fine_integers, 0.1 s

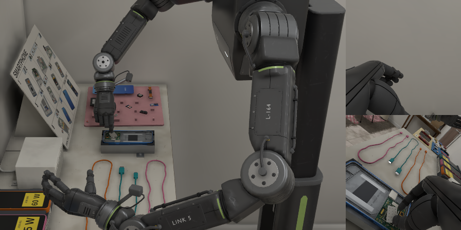R 400 -253 61, -9 1 -100, 12 99 0, 4, tips 12 28 104, 13 51 105, 5 36 62, -8 33 55, -17 33 50. L 511 270 249, 30 -94 17, -91 -34 -23, 81, tips 13 10 103, 18 -89 104, 3 -89 105, -11 -90 102, -24 -88 86. Base. Camera 450 1328 971, -13 -87 -48, -99 14 3
39950,-25320,6119,-1843,-30462,-67,373,1224,2753,10410,1296,5128,10521,512,3644,6233,-805,3344,5502,-1747,3264,4996,51067,27000,24916,12104,-11138,17076,8060,1263,1029,10332,1775,-8899,10427,333,-8948,10526,-1056,-9013,10209,-2364,-8787,8575,0,0,0

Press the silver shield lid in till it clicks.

39901,-25284,6052,-1443,-30487,-109,427,1206,2701,10448,1248,5137,10518,503,3651,6263,-810,3345,5507,-1721,3259,4996,51048,26993,24925,12108,-11137,17074,8060,1263,1028,10332,1775,-8898,10428,333,-8947,10526,-1057,-9014,10208,-2364,-8786,8575,-9,-10,0
